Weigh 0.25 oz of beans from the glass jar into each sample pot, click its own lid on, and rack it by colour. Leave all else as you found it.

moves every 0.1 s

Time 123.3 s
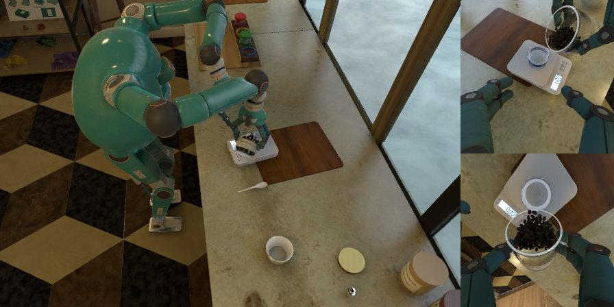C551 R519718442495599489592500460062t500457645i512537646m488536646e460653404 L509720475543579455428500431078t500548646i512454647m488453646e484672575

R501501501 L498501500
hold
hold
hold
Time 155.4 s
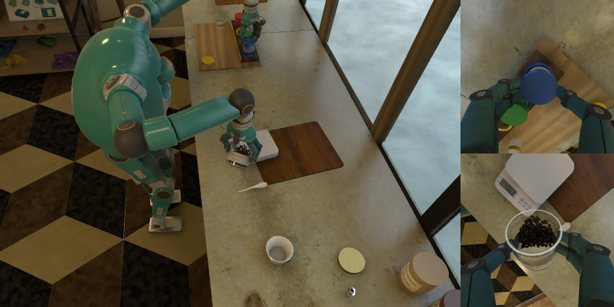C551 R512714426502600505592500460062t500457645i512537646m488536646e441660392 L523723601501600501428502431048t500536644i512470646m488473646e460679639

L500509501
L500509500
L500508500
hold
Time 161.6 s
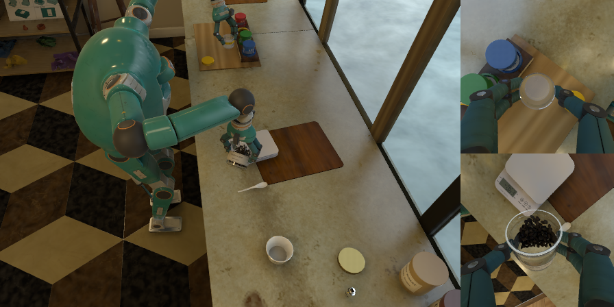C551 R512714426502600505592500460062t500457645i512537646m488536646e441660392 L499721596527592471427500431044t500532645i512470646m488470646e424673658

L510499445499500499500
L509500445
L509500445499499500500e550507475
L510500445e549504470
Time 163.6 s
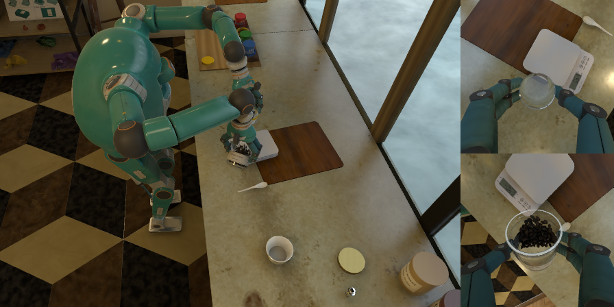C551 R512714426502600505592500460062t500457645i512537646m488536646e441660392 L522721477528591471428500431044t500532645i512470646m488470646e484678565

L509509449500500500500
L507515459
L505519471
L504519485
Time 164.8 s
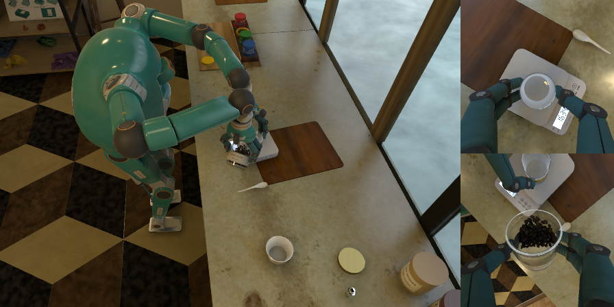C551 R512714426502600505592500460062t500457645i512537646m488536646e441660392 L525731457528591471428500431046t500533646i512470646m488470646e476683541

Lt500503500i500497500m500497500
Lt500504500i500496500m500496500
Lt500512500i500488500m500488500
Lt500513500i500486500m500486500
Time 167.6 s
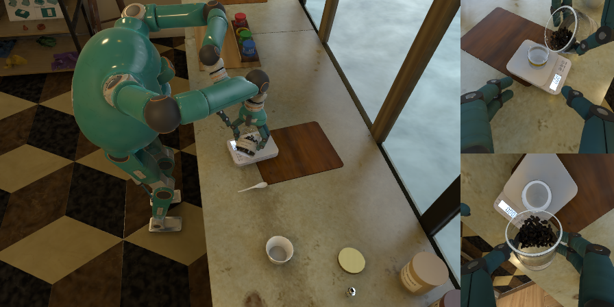C551 R519717442495599489592500460062t500457645i512537646m488536646e460651406 L509720475543579456428500431078t500548646i512454646m488453646e485677575

hold
hold
hold
R504499504493500503500
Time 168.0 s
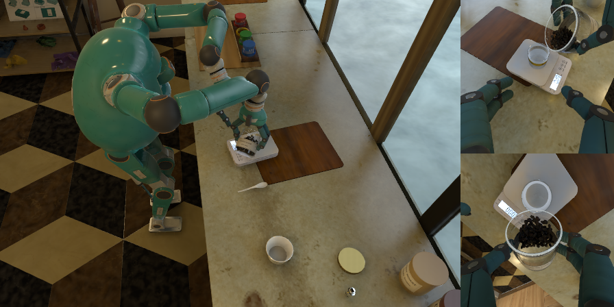C551 R519717442495599489592500460062t500457645i512537646m488536646e460651406 L509720475542579456428500431078t500548646i512454646m488453646e485677575

R507499509485501507500
R507499510482501509500 L501500501499500500500
R505498508482500509500
R503497506483500508500
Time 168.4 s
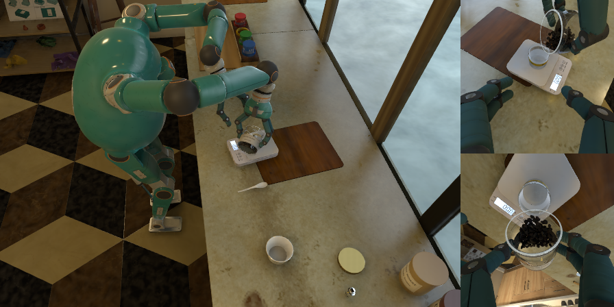C551 R522717445484593466591501459062t500457645i512537646m488536646e472647420 L509720475543579455428500431078t500548646i512454646m488453646e485677575

R503498505483500508500
R503498506482500509500
R504497507483500508500e521500538
R502498505490500505500
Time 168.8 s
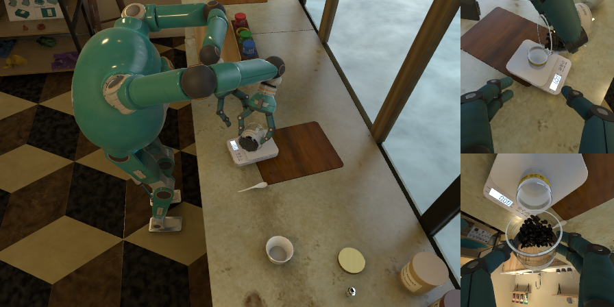C551 R523716447473578444591502459062t500457645i512537646m488536646e481647435 L509720475543579455428500431078t500548646i512454646m488453646e485677575

R501498503495500503500
R502499504487500507500
R506497509476500512500
R505498509e514505541
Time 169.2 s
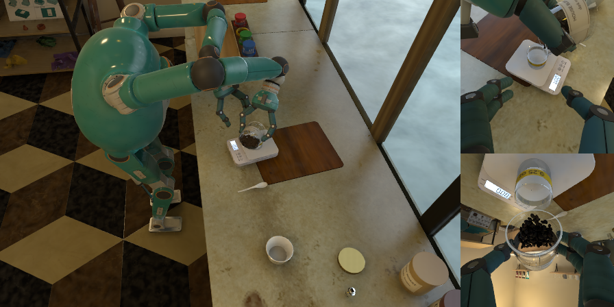C551 R523714449466562429591503459062t500457645i512537646m488536646e488651448 L509720474543579455428500431078t500548646i512454646m488453646e485677575

R498501497510500495500e487482489
R494500492517500491500
R499496500494500502500
R504500507485500508500
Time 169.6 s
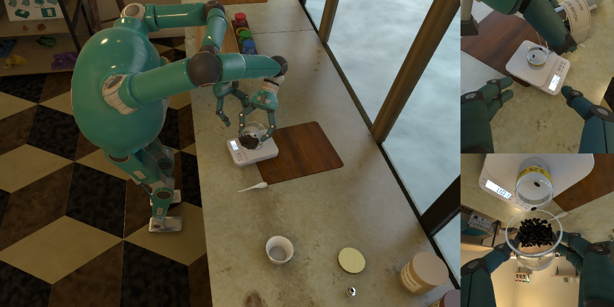C551 R523714448467564431591502458062t500457645i512537646m488536646e486647448 L508720474543579455428500431078t500548646i512454646m488453646e485677575

R502503502507500497500
R495501491522500489500
R493500490516500491500
R497501496
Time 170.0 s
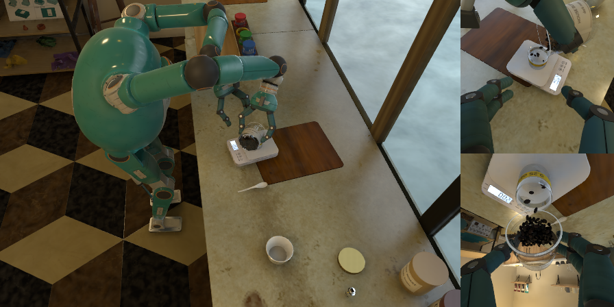C551 R522715447472576441591501459062t500457645i512537646m488536646e482645439 L508720474543579455428500431078t500548646i512454646m488453646e485677575

hold
hold
hold
hold
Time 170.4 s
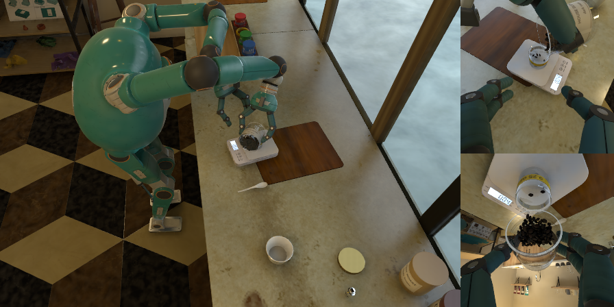C551 R523715448472576441591501459062t500457645i512537646m488536646e482645439 L509720475543579455428500431078t500548646i512454646m488453646e485677575

R498499499
hold
hold
hold
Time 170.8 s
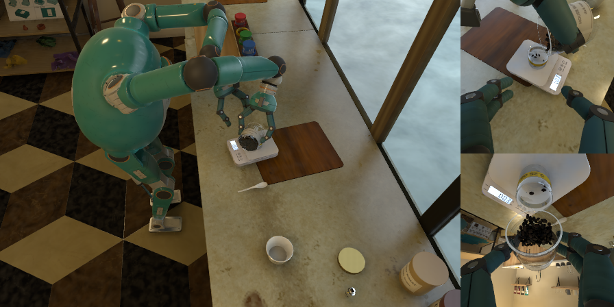C551 R522715447472576441591501459062t500457645i512537646m488536646e481645439 L509720475543579455428500431078t500548646i512454646m488453646e485677575

hold
R504497507484500509500
R507495512473500514500
R503500506493500504500
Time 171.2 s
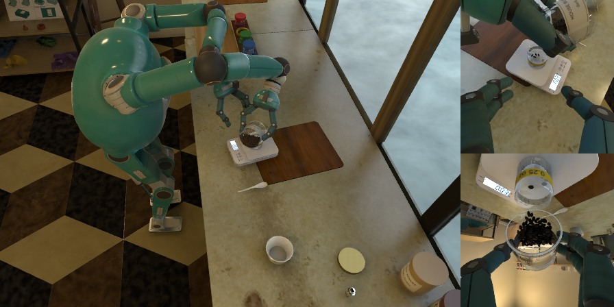C551 R524714451465558427591503459062t500457645i512537646m488536646e488649451 L509721475542579455428499431078t500548646i512454646m488453646e485677575

R496502494516500492500e482485468
R496499495504500497500
R502497505483500508500
R503501505496500503500
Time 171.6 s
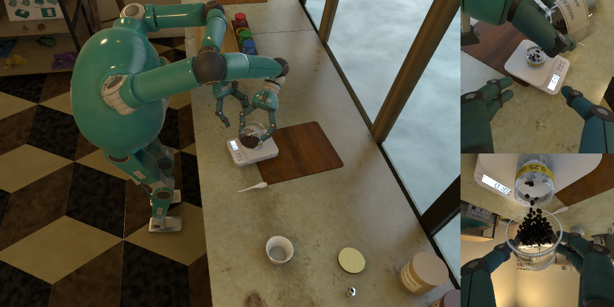C551 R523714450465558426591503459062t500457645i512537646m488536646e487649451 L508721474542579455428500431078t500548646i512454646m488453646e485677575

R499502497517500492500
R497498496504500497500
R501497504483500508500
R502501505496500502500e504502510
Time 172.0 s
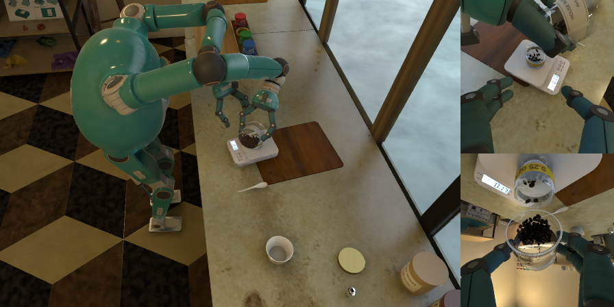C551 R523714450465558427591502459062t500457645i512537646m488536646e488649451 L508720474543579455428500431078t500548646i512454646m488453646e485677575

R498503496519500491500e479483462
R494500490520500490500
R495500493
hold
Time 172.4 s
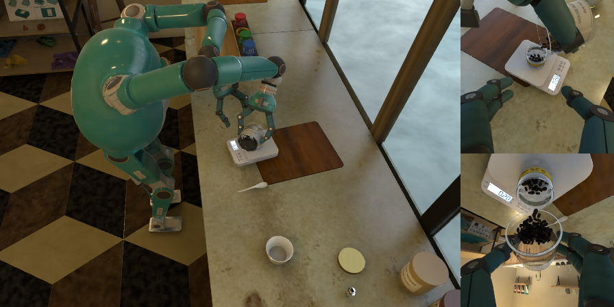C551 R522715447472576441591502459062t500457645i512537646m488536646e482645439 L508720474543579455428500431078t500548646i512454646m488453646e485677575

R502500503500500500500
hold
hold
hold
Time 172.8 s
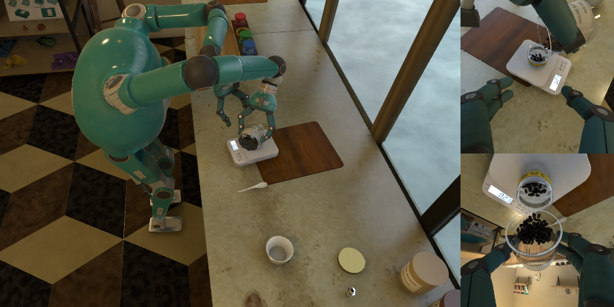C551 R522715447472576441591502459062t500457645i512537646m488536646e482645439 L509720475543579455428500431078t500548646i512454646m488453646e485678575

hold
hold
R501500501498500501500
R503498505487500507500
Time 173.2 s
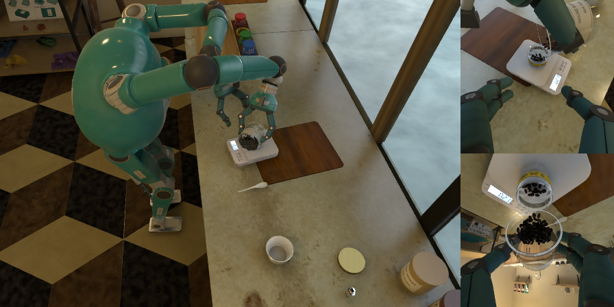C551 R522715448471573439591502459062t500457645i512537646m488536646e482645440 L509720475543579455428500431078t500548646i512454646m488453646e485678575

R505496509479500510500
R502499505494500502500
R497501495514500493500
R494501491515500493500
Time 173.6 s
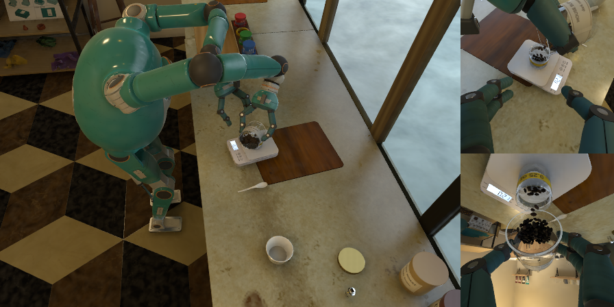C551 R523715448470573438591502459062t500457645i512537646m488536646e484646444 L509720475543579455428500431078t500548646i512454646m488453646e485677575

R496501496507500497500
hold
hold
hold
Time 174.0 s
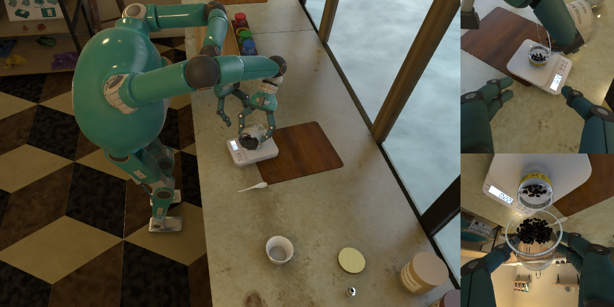C551 R522715448471575440591502459062t500457645i512537646m488536646e482645440 L509720475542579455428499431078t500548646i512454646m488453646e485678575

hold
R500499499
hold
hold
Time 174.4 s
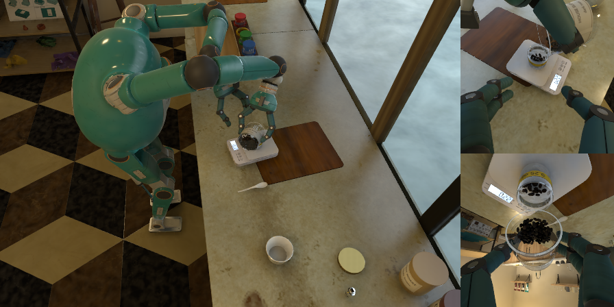C551 R522715448471575440591502459062t500457645i512537646m488536646e482645440 L509720475543579455428500431078t500548646i512454646m488453646e485678575

R503498505486500507500
R505496509478500511500
R502500505494500503500e505503513
R496502494515500492500e483487469
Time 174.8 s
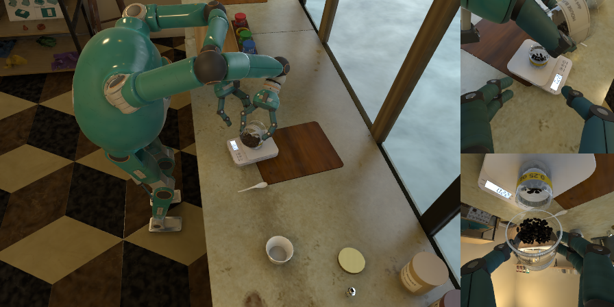C551 R523714450467565432591502459062t500457645i512537646m488536646e487649449 L510720475543579455428499431078t500548646i512454646m488453646e485678575

R494501491517500491500e482486468
hold
hold
R502499502
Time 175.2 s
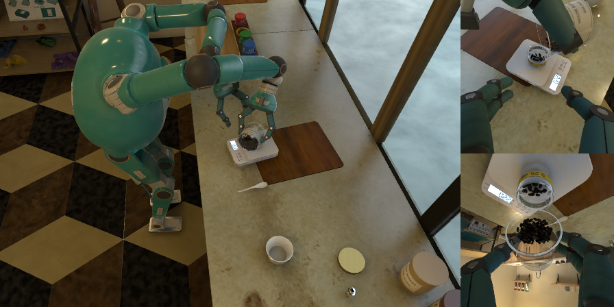C551 R522715448471574439591502459062t500457645i512537646m488536646e482645441 L509721475542579455428500431078t500548646i512454646m488453646e485677575

hold
hold
hold
hold
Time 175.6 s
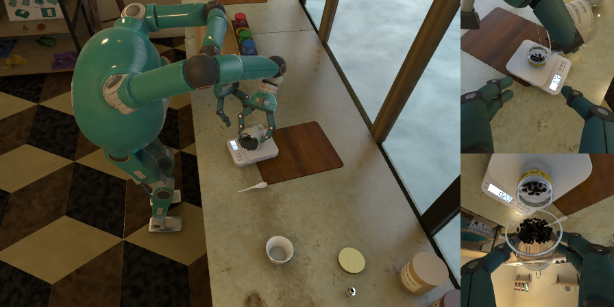C551 R522715448471574440591502459062t500457645i512537646m488536646e482645441 L509720475543579455428500431078t500548646i512454646m488453646e485677575

R501500502498500501500
R504498506486500507500
R505496509478500511500
R502499504495500503500
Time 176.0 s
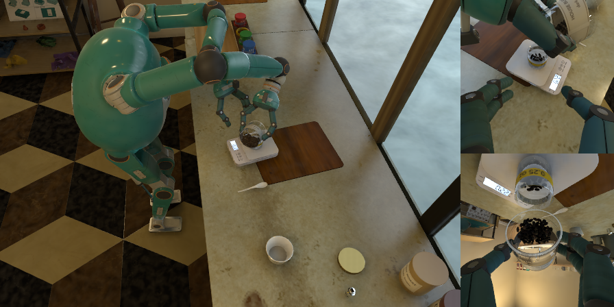C551 R524714450465559427591503459062t500457645i512537646m488536646e487649451 L509720475542579455428500431078t500548646i512454646m488453646e485677575

R496502493517500492500
R494501490518500491500
hold
hold
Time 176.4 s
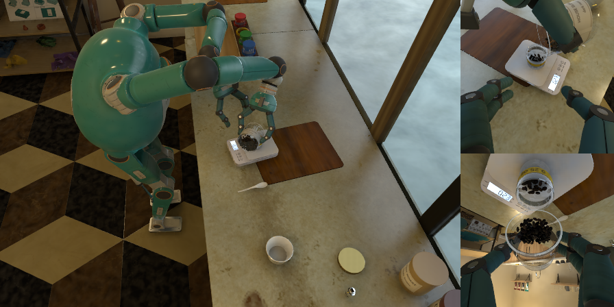C551 R522715447471574440591502459062t500457645i512537646m488536646e482645440 L508720474543579455428500431078t500548646i512454646m488453646e485677575

hold
hold
hold
hold
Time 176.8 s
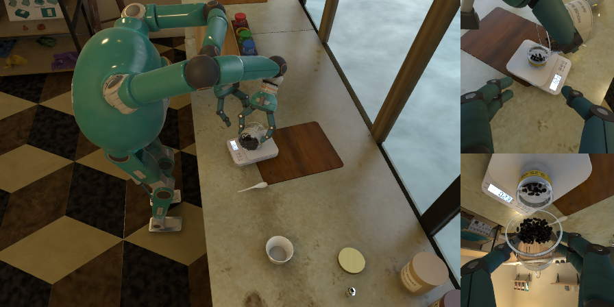C551 R522715448471574439591502459062t500457645i512537646m488536646e483645441 L509720475543579455428500431078t500548646i512454646m488453646e485677575

hold
hold
R502498505488500506500
R504496508480500510500
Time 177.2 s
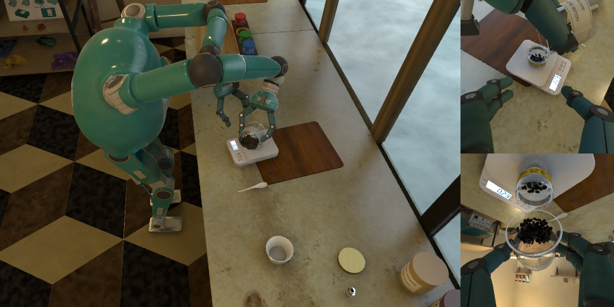C551 R523714449467565432591503459062t500457645i512537646m488536646e484647444 L509720474543579455428500431078t500548646i512454646m488453646e485677575

R502499504495500502500e504501512
R497502495514500492500e484487472
R494501492515500492500e483488469
hold
